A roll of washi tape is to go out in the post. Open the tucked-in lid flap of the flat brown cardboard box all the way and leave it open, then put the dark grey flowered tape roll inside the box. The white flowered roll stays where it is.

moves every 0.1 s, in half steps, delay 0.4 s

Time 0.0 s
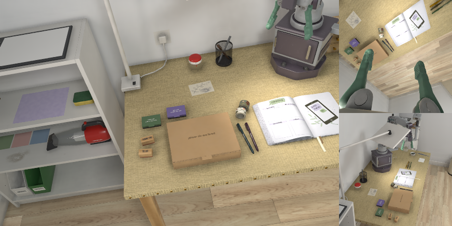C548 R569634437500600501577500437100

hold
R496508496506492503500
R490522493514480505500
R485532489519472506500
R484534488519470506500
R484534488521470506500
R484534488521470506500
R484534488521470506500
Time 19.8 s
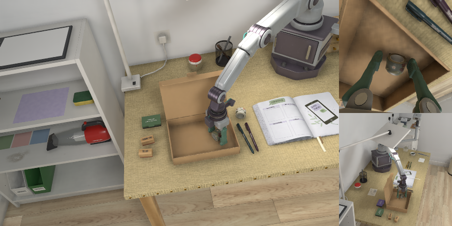C548 R515736425500600500550500413062

R517416475
R523422469
R523434469
R520450472
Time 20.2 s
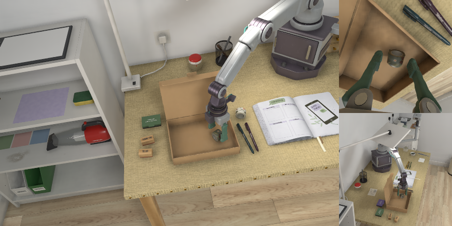C548 R516725423500600500550500413062

R514472483
hold
hold
R500500500
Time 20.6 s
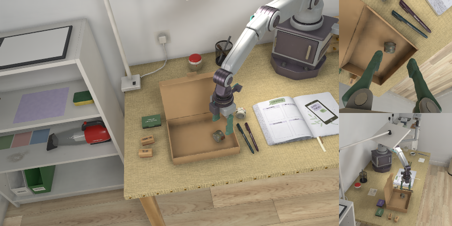C548 R521710417500600500550500413062

hold
hold
hold
hold
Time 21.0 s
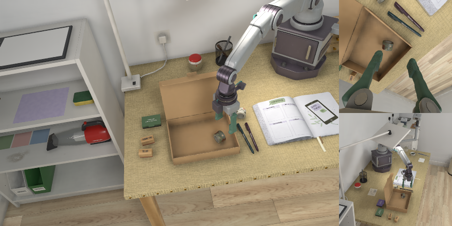C548 R522707416500600500550500413062

hold
hold
hold
hold
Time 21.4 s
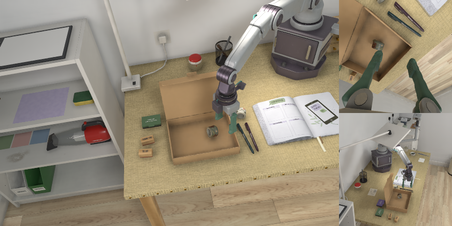C548 R522707416500600500550500413062

hold
hold
hold
hold
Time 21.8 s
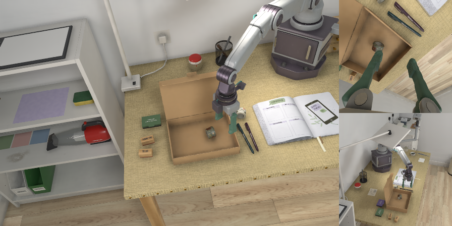C548 R522707416500600500550500413062

hold
hold
hold
hold
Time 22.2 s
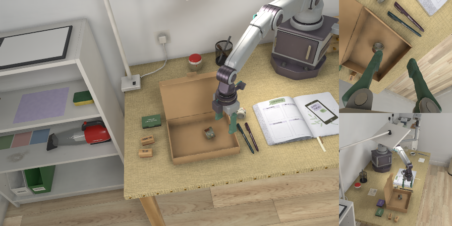C548 R522707416500600500550500413062

hold
hold
hold
hold
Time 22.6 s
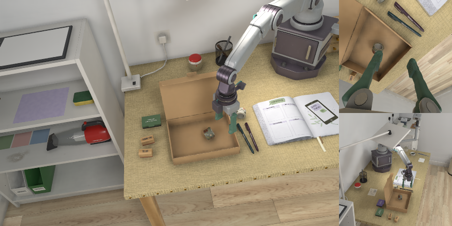C548 R522707416500600500550500413062

hold
hold
hold
hold
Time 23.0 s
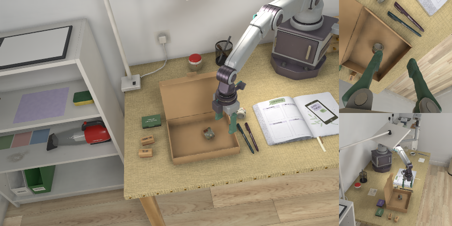C548 R522707416500600500550500413062

done
